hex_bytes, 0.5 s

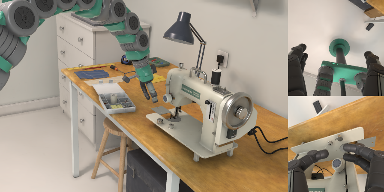R 60 516 1213, 34 94 3, -25 6 97, 28, tips 0 -24 129, 12 22 131, -12 22 131. L -443 204 1327, 0 100 -1, 82 0 -57, 126, tips 0 75 145, 12 -74 147, -12 -74 147. Camera 672, 2 38 92, 100 -5 0

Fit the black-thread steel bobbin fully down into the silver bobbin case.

80B7F57D87F67F3801C598008008008008008008008008008007FF800800800800000800800800800800800800800800
